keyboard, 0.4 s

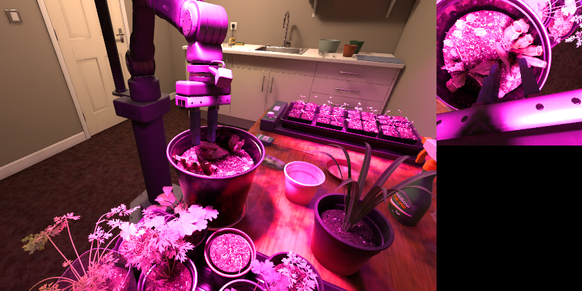R -30 234 416, -2 98 -22, -77 -15 -62, 31. Camera 476, 1 52 85, 100 -1 0

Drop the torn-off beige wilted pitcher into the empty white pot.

> a5 f5 w20 i4 q10 j3
